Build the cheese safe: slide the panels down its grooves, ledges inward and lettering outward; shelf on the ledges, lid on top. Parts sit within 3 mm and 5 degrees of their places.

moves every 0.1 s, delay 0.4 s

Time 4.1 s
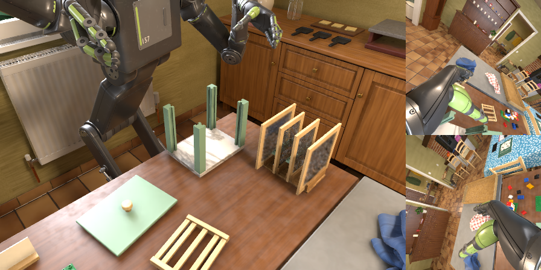C537 R473529355588522458452544424096t515488623i521606624m504606625r487607622l472604602e371519410 L534575470462532413408488536096t515512623i521394624m504394625r487393622l472396602e529625559

L520520480512506489500t500488500i500512500m500512500r500512500l501511502
L520521480512506488500t500486500i500511500m500512500r500512500l500512501
L520522479512506488500t500488500i500511500m500512500r500512500l500509499
L519521479512506488500t500490500i500512500m500512500r500512500l499509499
L519521479512506488500t500491500i500512500m500512500r500512500l500512500
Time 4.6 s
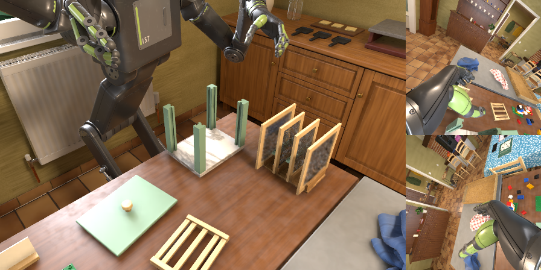C537 R473529355588522458452544424096t515488623i521606624m504606625r487607622l472604602e371519411 L541583464461548421409494542071t515496624i521410626m504410625r488410622l472407608e533621558

L519521479512506488500t500491500i500506500m500505500r500505500l500506500
L519521479512506488500t500497500i500505500m500505500r500505500l500506500
L518521479512507488500t500497500r500502500
L518522479512507488500t500498499i500504499
L519522478512506488500t501489497i500507498m500503499
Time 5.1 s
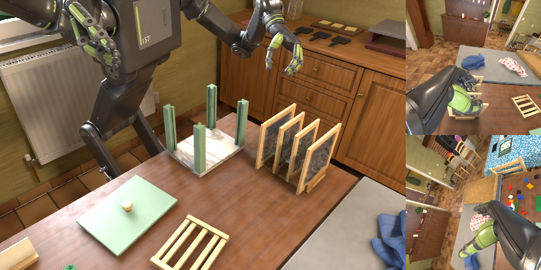C537 R473529355588522458452544424096t515488623i521606624m504606625r487607622l472604602e371519411 L552596452466572440415503552036t515479625i521429626m504429625r488429622l472425609e539615551

L518521479511506488500t500498500i500499500m500501500
L517520481510506488500i500498501
L515518483510505490500m500499500
L512516486508504492500i500499500
L509515490506503493500t500501500
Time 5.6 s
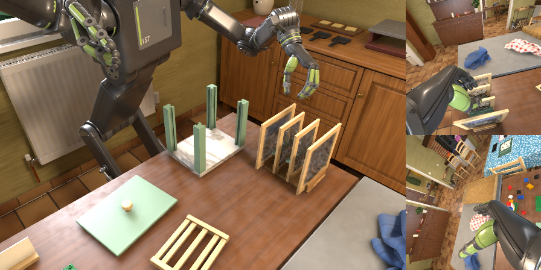C537 R473529355588522458452544424096t515488623i521606624m504606625r487607622l472604602e371519411 L563610440478590463424508564022t515472624i521436625m504434625r488433622l472431609e544608539

L505513495
L502509499
L500505501500500499500
hold
hold
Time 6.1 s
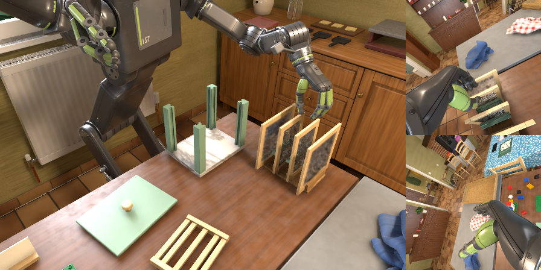C537 R473529355588522458452544424096t515488623i521606624m504606625r487607622l472604602e371520411 L571619432491597480431509572023t515472624i521434625m504434625r488433622l472431609e544604529

hold
hold
hold
L499498502
L499498503
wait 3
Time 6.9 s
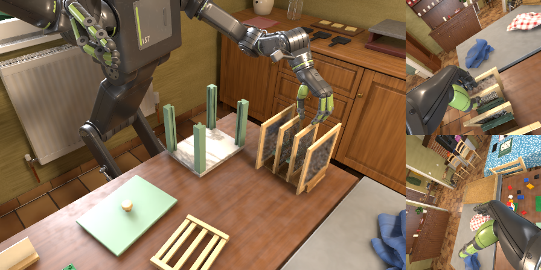C537 R473529355588522458452544424096t515488623i521606624m504606625r487607622l472604602e371519411 L572623431494598482432509573024t515473624i521434625m504434625r488433622l472431609e544604529

L501502501
L502507500
L502513500
L501516500
L500516501
L500514501
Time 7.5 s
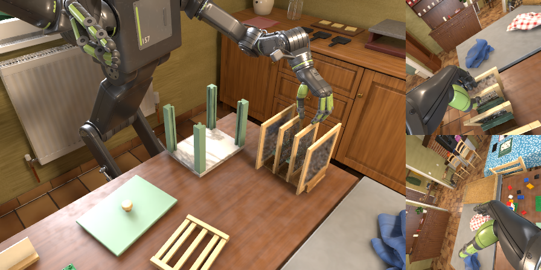C537 R473529355588522458452544424096t515488623i521606624m504606625r487607622l472604602e371519411 L572623431494598482432509573024t515473624i521434625m504434625r488433622l472431609e544605529

L500511501
L500506501
hold
L500500502
hold
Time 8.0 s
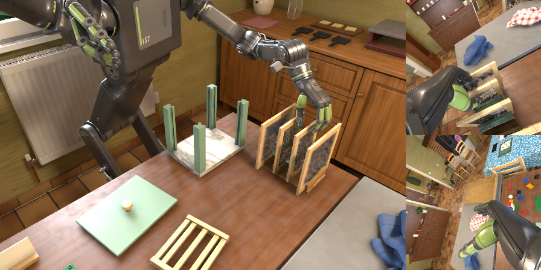C537 R473529355588522458452544424096t515488623i521606624m504606625r487607622l472604602e371520411 L573632431494598482432509573024t515473624i521434625m504434625r488433622l472431609e542608530

hold
Lt501492500i500505500m500506501r500507500l500506500
Lt501486499i500511497m500508498r499506501l499506501
L499499501t502485498i500511496m500509497r500506500l500506500
Lt502486497i500511496m500510496r500505500l501505500
Lt502486496i500510496m500508497
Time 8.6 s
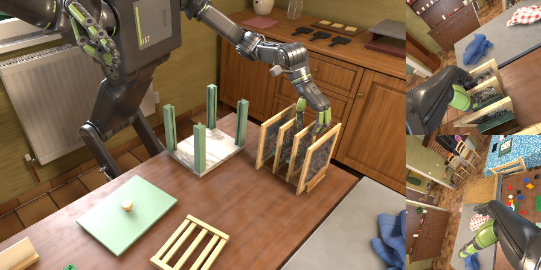C537 R473529355588522458452544424096t515488623i521606624m504606625r487607622l472604602e371519411 L573634431494598482432509573024t515473624i521434625m504434625r488433622l472431609e541609530

Lt502482494m500508497
Lt502480493i499511495m501509497
Lt502477491m501509496
Lm501510495
Lm501511494
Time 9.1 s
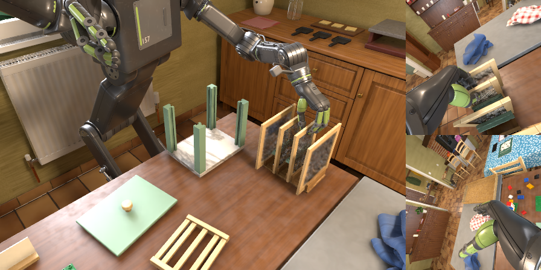C537 R473529355588522458452544424096t515488623i521606624m504606625r487607622l472604602e371519411 L573634431494598482432509573003t516462624i522443623m504443623r487442622l472440609e541609530

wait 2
L500491502
L500481501
L500468501
L499458501
L500452501
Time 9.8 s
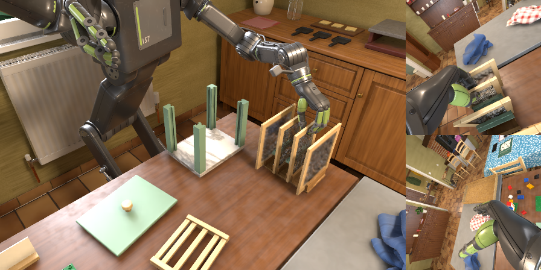C537 R473529355588522458452544424096t515488623i521606624m504606625r487607622l472604602e371519411 L573634431494598482432509573002t517461624i521443623m506444624r487442622l473440609e541609530

L500450501
L500449502
L499450502
L499451501e508471490
L500453501
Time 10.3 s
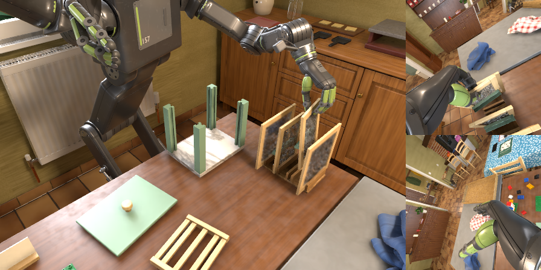C537 R473529355588522458452544424096t515488623i521606624m504606625r487607622l472604602e371520411 L573614431494598482432509573002t518461625i521443623m506445623r487442622l473440609e545602527

L500460502
L499468502
L500477502
L500484501
hold
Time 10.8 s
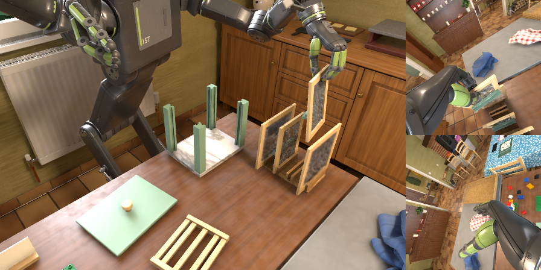C537 R473529355588522458452544424096t515488623i521606624m504606625r487607622l472604602e371520411 L573588431494598482432509573002t518461625i521443623m506445623r487442622l473440609e549587522

L499497502
hold
L500499502499500500500
hold
hold
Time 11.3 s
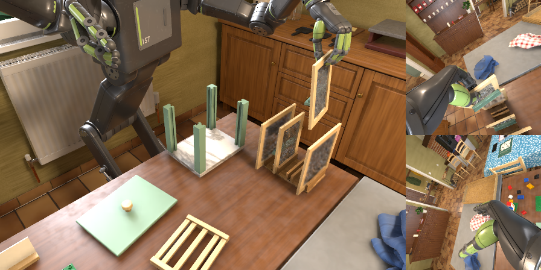C537 R473529355588522458452544424096t515488623i521606624m504606625r487607622l472604602e371520411 L573580431494598482432509573002t518461625i521443623m506445623r487442622l473440609e550580519

L496498502500502499500
L491498503500505499500
L485499504501508500500
L480499504501511500500
L473498504501514499500
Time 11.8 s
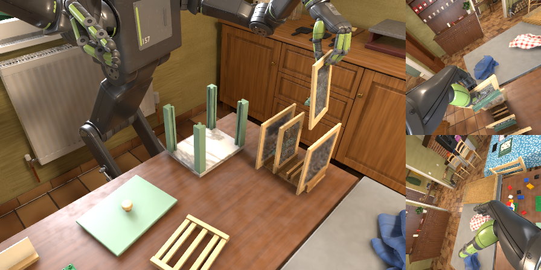C537 R473529355588522458452544424096t515488623i521606624m504606625r487607622l472604602e371520411 L573580431494598481432510573002t518461625i521443623m506445623r487442622l473440609e550581519

L468498506502517499500
L465498506502518500500
L464499506502519500500
L464499506502520499500
L464498506502519499500
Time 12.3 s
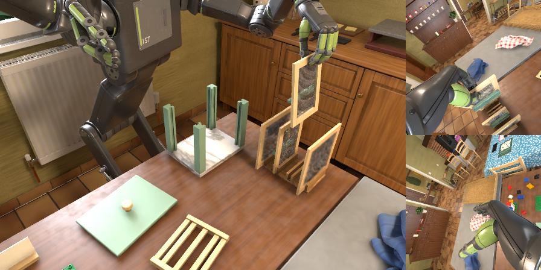C537 R473529355588522458452544424096t515488623i521606624m504606625r487607622l472604602e371520411 L562580432492598485448509585002t518461625i521443623m506445623r487442622l473440609e550582520

L464498506502519500500
L464498506502520500500
L464498506501519500500e499497496
L464499506502519499500e502490499
L464498506502519499500e502488498
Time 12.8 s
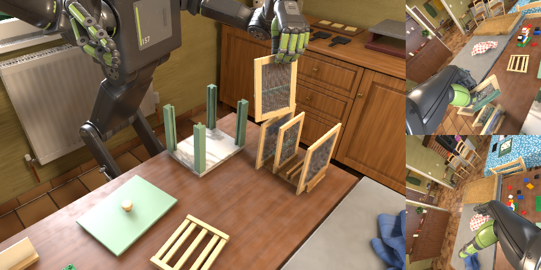C537 R473529355588522458452544424096t515488623i521606624m504606625r487607622l472604602e371520411 L542580435490599492482506598002t518461625i521443623m506445623r487442622l473440609e549584519

L463498505502519500500e501488496
L463498505502520500500e500490495
L464498506501520499500e500486494
L463498506501519499500e501483496
L464499506502518500500e498485491
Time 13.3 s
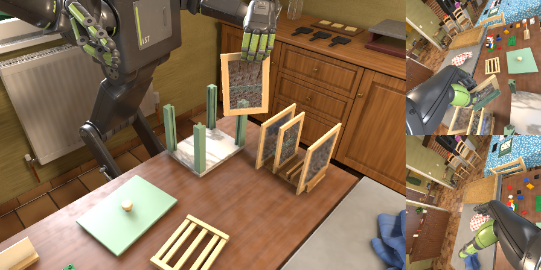C537 R473529355588522458452544424096t515488623i521606624m504606625r487607622l472604602e371519411 L522580438490599500518502598002t518461625i521443623m506445623r487442622l473440609e549582517

L464499506502519500500
L464499506502519500500
L465498506502518500500
L467498505502517499500e490491482
L471498505501515499500e493487487
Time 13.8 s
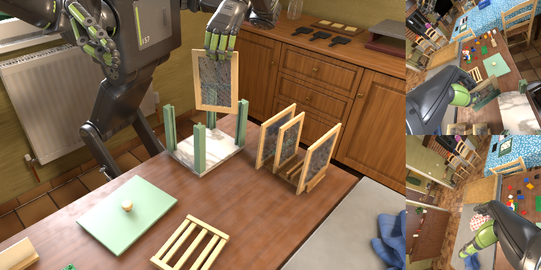C537 R473529355588522458452544424096t515488623i521606624m504606625r487607622l472604602e371519411 L503580441492599507552498586002t518461625i521443623m506445623r487442622l473440609e548574514

L476499505501513500500e493489488
L481502504501510500500
L485503503501507500500
L491505503500504500500
L496506502500502500500
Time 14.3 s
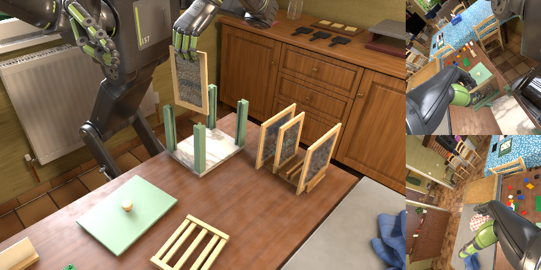C537 R473529355588522458452544424096t515488623i521606624m504606625r487607622l472604602e371519411 L485580443497599513576494565002t518461625i521443623m506445623r487442622l473440609e543570504

L499504502
hold
hold
hold
L501501500499499500500
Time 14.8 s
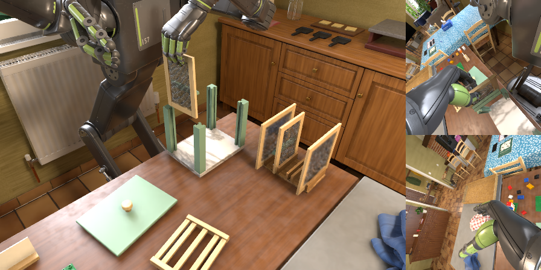C537 R473529355588522458452544424096t515488623i521606624m504606625r487607622l472604602e371520411 L480583444499599514582493557002t518461625i521443623m506445623r487442622l473440609e541571501

L503504498
L502506498500499500500
L501506499500499500500
L500505501
L500504502
L498502504
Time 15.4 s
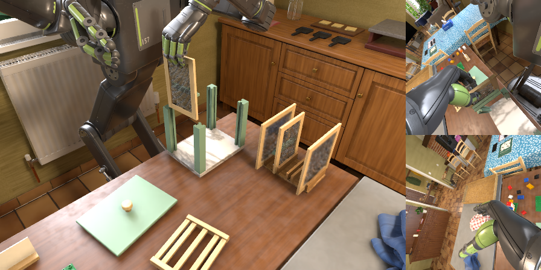C537 R473529355588522458452544424096t515488623i521606624m504606625r487607622l472604602e371520411 L480584443499599513582493557002t518461625i521443623m506445623r487442622l473440609e541572501

L496500506
L498498506
L501498505
L502499504
L501499504500501500500
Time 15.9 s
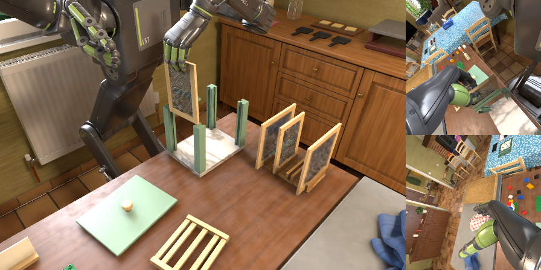C537 R473529355588522458452544424096t515488623i521606624m504606625r487607622l472604602e371520411 L480587443498599514581493558002t518461625i521443623m506445623r487442622l473440609e541574502

L501499504500502500500
L502499504500502500500
L504499506498502503500
L506500509496502505500
L509501511495501507500
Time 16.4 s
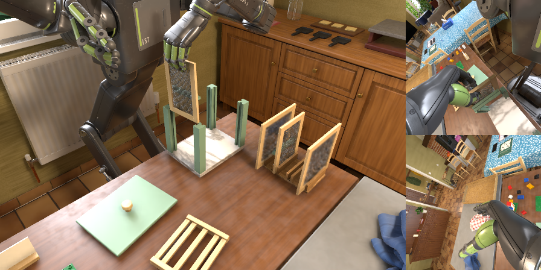C537 R473529355588522458452544424096t515488623i521606624m504606625r487607622l472604602e371520411 L481587445499599514581493558002t518461625i521443623m506445623r487442622l473440609e542574503

L511501511494501508500
L510501510494501507500
L507501508495501506500
L503500504
L501499502
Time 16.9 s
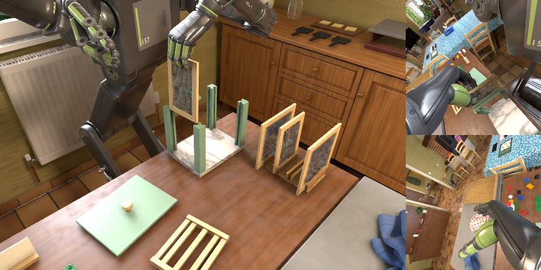C537 R473529355588522458452544424096t515488623i521606624m504606625r487607622l472604602e371520411 L483587448492599509583502555002t518461625i521443623m506445623r487442622l473440609e544579508

hold
hold
L501500500501501501500
L502500499502501502500
L503500500
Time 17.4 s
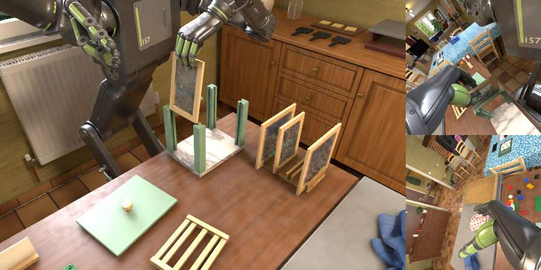C537 R473529355588522458452544424096t515488623i521606624m504606625r487607622l472604602e371520411 L486588450484599502583513554002t518461625i521443623m506445623r487442622l473440609e546585514

L502500501501498501500
L502500501501497501500
L502500502501497501500
L502500501501498501500
L500500499501499500500
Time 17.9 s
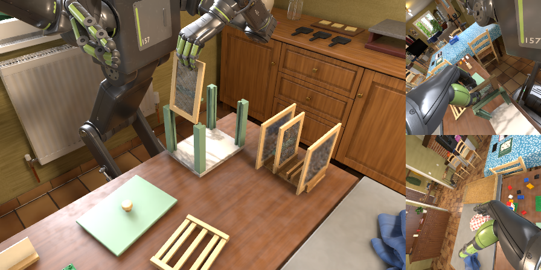C537 R473529355588522458452544424096t515488623i521606624m504606625r487607622l472604602e371520411 L487588449482598505584513553002t518461625i521443623m506445623r487442622l473440609e546585514

L493500492505500496500
L487500487509502492500
L489499490506502494500
hold
hold
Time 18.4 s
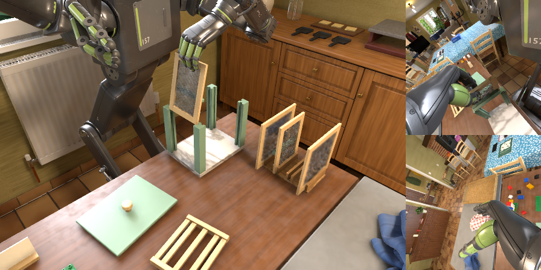C537 R473529355588522458452544424096t515488623i521606624m504606625r487607622l472604602e371520411 L488589449480598506581513557002t518461625i521444623m506445623r487442622l473440609e546586514

hold
hold
hold
L496503498502500498500
L494508496503500497500
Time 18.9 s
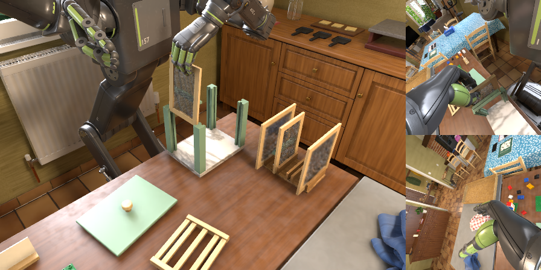C537 R473529355588522458452544424096t515488623i521606624m504606625r487607622l472604602e371520411 L484589445488598514583502556002t518461625i521443623m506445623r487442622l473440609e543580507

L493511495504500496500
L493514496504500495500
L496522498
L498531500501500499500
L499537501
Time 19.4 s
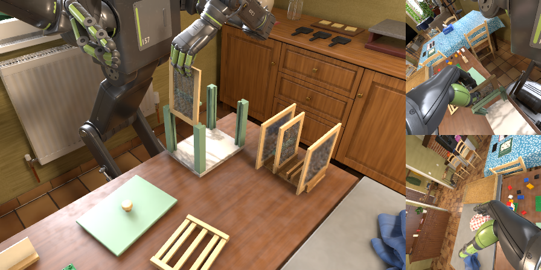C537 R473529355588522458452544424096t515488623i521606624m504606625r487607622l472604602e371520411 L484591444490598517583499556002t518461625i521443623m506445623r487442622l473440609e542580505

L499538501
L500539502
L500539502e498518509
L500536501
L500532501
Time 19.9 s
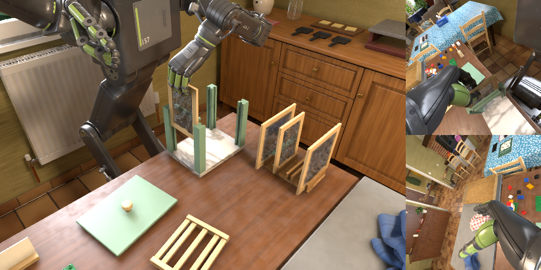C537 R473529355588522458452544424096t515488623i521606624m504606625r487607622l472604602e371520411 L482605443495598521583493556002t518461625i521443623m506445623r487442622l473440609e540586504

L500525502
L500517502
L500511501
L500506501
L500502502
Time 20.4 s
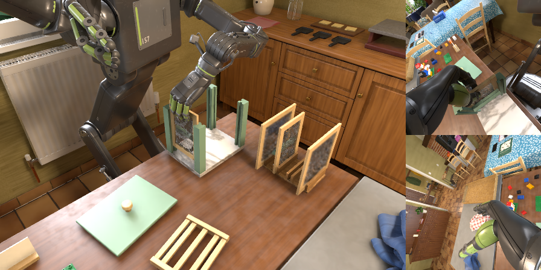C537 R473529355588522458452544424096t515488623i521606624m504606625r487607622l472604602e371519411 L482626443495598521583493556002t518461625i521443623m506445623r487442622l473440609e539596509

hold
hold
Lt500488496i500506498m499504499
Lt500499500i500501500m500501500
Lt500502500i500498500m500498500r500498500l500498500
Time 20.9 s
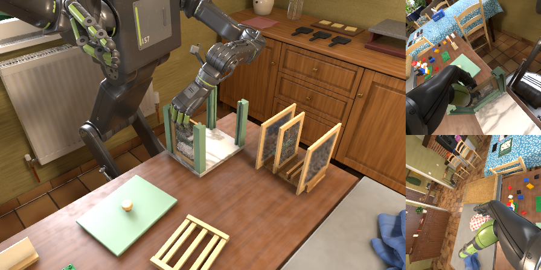C537 R473529355588522458452544424096t515488623i521606624m504606625r487607622l472604602e371519411 L482632443495598521583493556002t518461625i521443623m506445623r487442622l473440609e538599510

L500498502t500504500i500496500m501496500r500495500l500495500
L500492502t499511500i500491501m500491501r500490500l500492500
L499484501t498511500i500487502m499489502r500492500l500493500
L499477501t498507500i499491502m499493502
L500474501i499499501l500498500
L500478501i500504500m499500500
L500485501i500504500
L499492502
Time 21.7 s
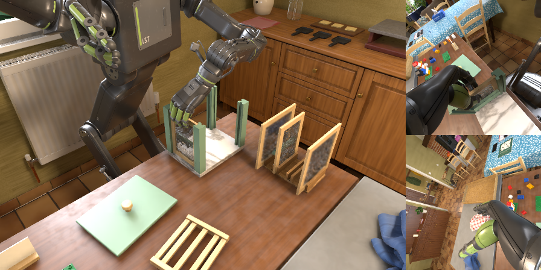C537 R473529355588522458452544424096t515488623i521606624m504606625r487607622l472604602e371519411 L482629443495598521583493556021t517471625i522434624m505437624r487434622l473433609e538598510

hold
hold
hold
L502492501
L505486500500498500500
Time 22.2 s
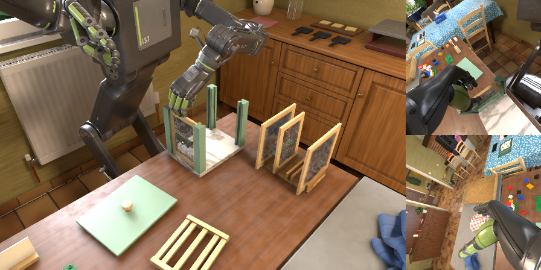C537 R473529355588522458452544424096t515488623i521606624m504606625r487607622l472604602e371519411 L482620443495598521583493556024t516473625i521434625m504434625r487433622l473431609e539593508

L515488498499493500500
L526493497499487501500
L534497496499484502500
L537500495498482502500
L538502495498482501500
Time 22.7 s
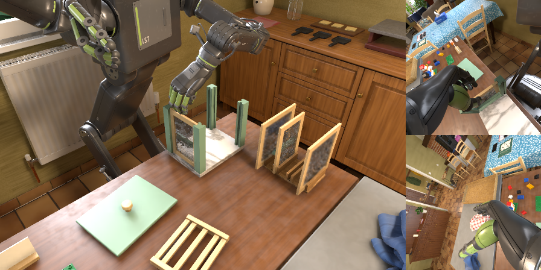C537 R473529355588522458452544424096t515488623i521606624m504606625r487607622l472604602e371519411 L483617442494598521582493557024t516473625i521434625m504434625r487433622l473431609e540592507

L538501494498482501500
L538501494499481502500
L538501494498481502500e507498517
L538501495498482502500
L539501495498482501500
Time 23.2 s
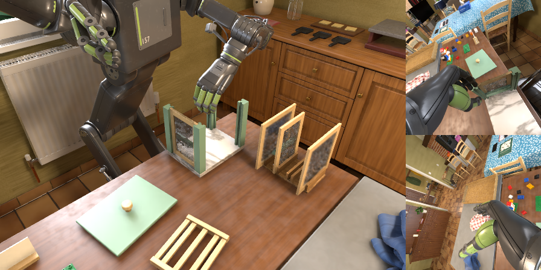C537 R473529355588522458452544424096t515488623i521606624m504606625r487607622l472604602e371519411 L500616439486598515562497578024t516473625i521434625m504434625r487433622l473431609e545592517

L538502495499481501500
L537501495498481502500
L538501495498482502500
L538501495499482501500
L538501494498481501500
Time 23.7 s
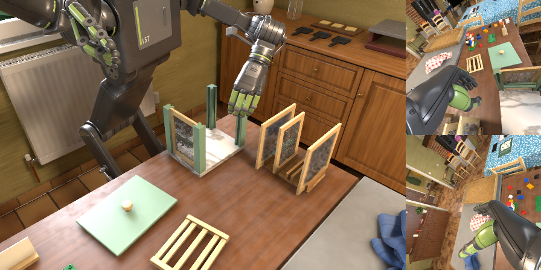C537 R473529355588522458452544424096t515488623i521606624m504606625r487607622l472604602e371519411 L521617435479598506532501595024t516473625i521434625m504434625r487433622l473431609e549592526

L537501494498481502500
L537502495498482502500
L537501495498482501500
L537501495498481501500
L537500495498481501500
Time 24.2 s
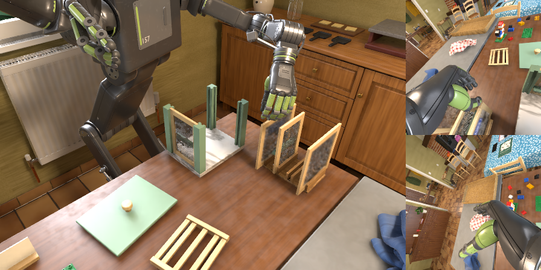C537 R473529355588522458452544424096t515488623i521606624m504606625r487607622l472604602e371519411 L542618430475597495497504600024t516473625i521434625m504434625r487433622l473431609e550592530

L537501495499482502500
L536501494499482502500e500494492
L533501495498483501500e500495492
L531501496498484501500e499495492
L525502497499487501500
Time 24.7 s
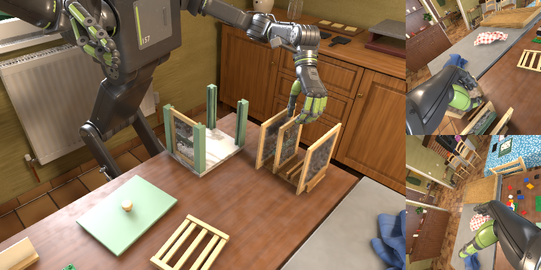C537 R473529355588522458452544424096t515488623i521606624m504606625r487607622l472604602e371519411 L563619426476596483462507592024t516473625i521434625m504434625r487433622l473431609e550592530

L519504498499490500500
L511506499499494500500
L505507500
L501504501500499500500
hold
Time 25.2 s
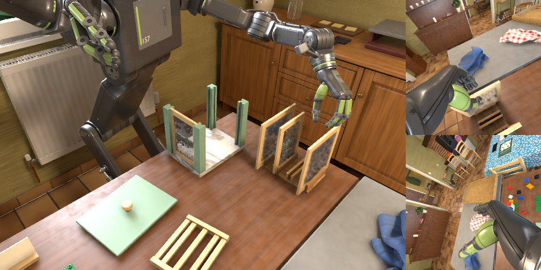C537 R473529355588522458452544424096t515488623i521606624m504606625r487607622l472604602e371519411 L580620422479594474437507577024t516473625i521434625m504434625r487433622l473431609e549589525

hold
hold
L499504501
L498508500
L497513499499500499500
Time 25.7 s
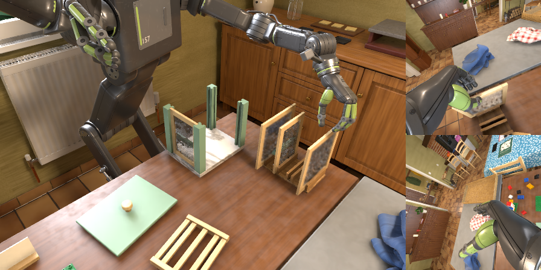C537 R473529355588522458452544424096t515488623i521606624m504606625r487607622l472604602e371519411 L584623422480594472432507573024t516473625i521434625m504434625r487433622l473431609e549590524

L497515499
L498516501
L499515502
L499512501
L500507501
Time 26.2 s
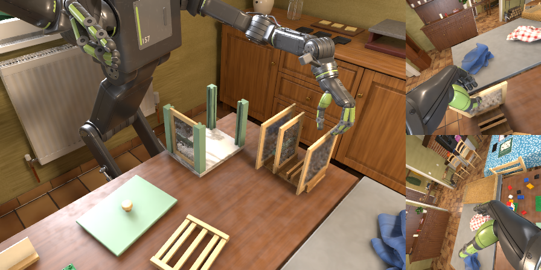C537 R473529355588522458452544424096t515488623i521606624m504606625r487607622l472604602e371519411 L583627421481594472432508573024t516473625i521434625m504434625r487433622l473431609e548592524

L500503501
hold
hold
hold
Lt501483498i501507500m500508499r500507500l499507500
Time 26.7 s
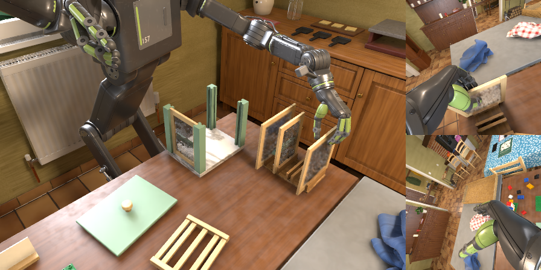C537 R473529355588522458452544424096t515488623i521606624m504606625r487607622l472604602e371519411 L583634421481594472432508573024t516473625i521434625m504434625r487433622l473431609e546595523

Li500511497
Lt501483497i500511496m500508498r500507500l500507500
Lt501491498i499511496m500509497r500505499l501504500
Lt502486495i499511495m501509496
Lt502479492m501509496
Lt502477491i499510496
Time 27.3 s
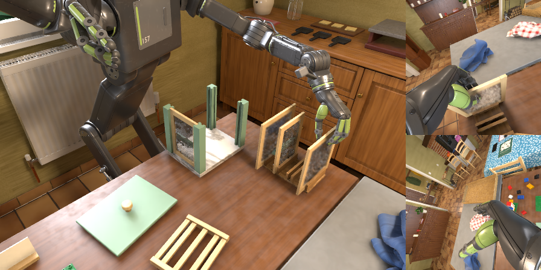C537 R473529355588522458452544424096t515488623i521606624m504606625r487607622l472604602e371519411 L583634421481594472432508573007t516462624i522440625m504439624r487438622l472436609e546595523

hold
Li500511495
Li500512495m500509496r501502500
hold
hold
L499491502
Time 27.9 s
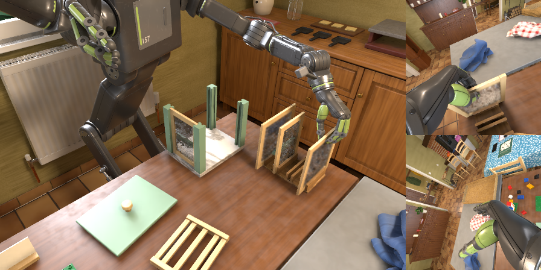C537 R473529355588522458452544424096t515488623i521606624m504606625r487607622l472604602e371519411 L583634421481594472432508573002t517460624i522442623m504442624r487442621l473440609e546595523

L499481502
L500468501
L500459501
L500451502
L500450502r499499500e508473497
L500449501
L500450502
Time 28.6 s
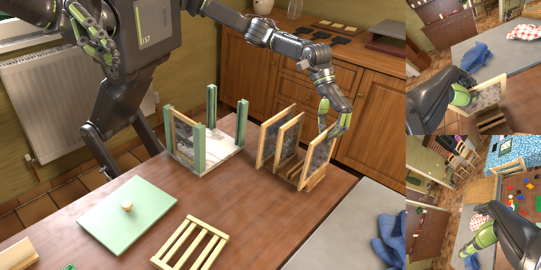C537 R473529355588522458452544424096t515488623i521606624m504606625r487607622l472604602e371519411 L583627421481594472432508573002t517460624i522442623m504443624r488442622l473440609e548593524

L499451501
L499454501
L499459502
L499467502
L500477502
